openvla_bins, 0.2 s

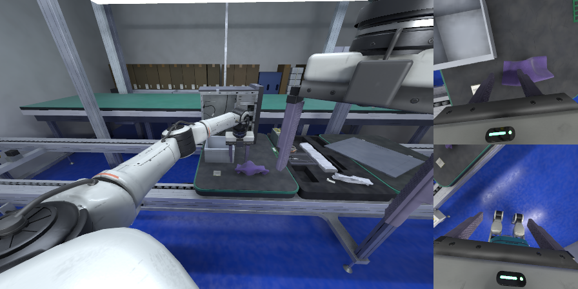R 166 57 217, 0 88 48, 68 35 -64, 128. L 116 80 770, 7 77 63, 100 -1 -9, 66. Camera 502, 0 -88 -48

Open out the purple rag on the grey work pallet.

128 128 128 128 128 128 255 127 144 139 127 129 126 52
